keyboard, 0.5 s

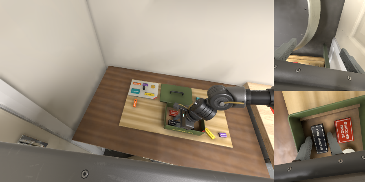R 217 663 246, -31 95 7, 20 0 98, 39. L -270 1094 -18, 1 100 9, -94 -2 33, 110. Camera 1519, 0 82 57, 100 0 0

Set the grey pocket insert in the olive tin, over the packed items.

R> a5 r48 w15 e2 x6
